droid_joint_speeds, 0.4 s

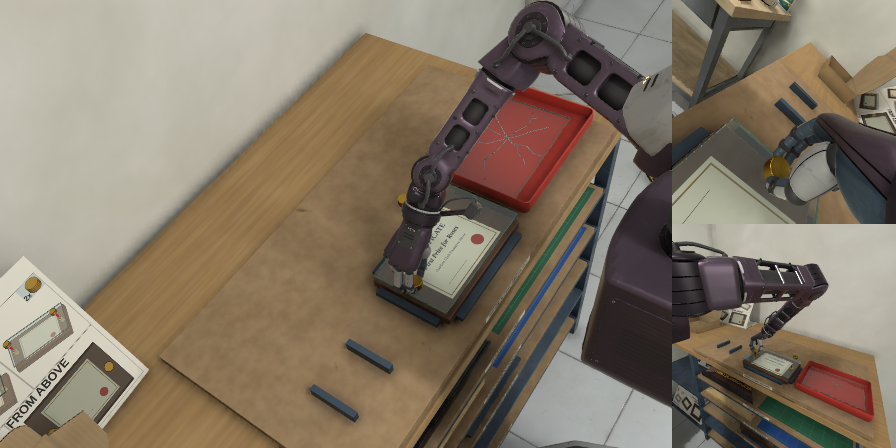R joints 98 29 -139 99 -35 18 108, 437 -43 71, 0 0 -100, -1 100 0, 19, tips 13 24 104, 20 56 105, 5 56 104, -8 36 47, -18 35 43. Torso joints 764. Base. Camera 17 500 1089, 47 -43 -77, -79 -59 -15

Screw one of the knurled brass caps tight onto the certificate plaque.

[0.05, -0.01, -0.10, 0.08, 0.03, -0.21, 0.14, 0.95, -0.002, -0.003, 0.003, 0.000, 0.000, 0.000, 0.001, 0.002, 0.003, 0.000, 0.000, 0.000, 0.000, 0.000, 0.000, 0.000, 0.000, 0.000, 0.000]
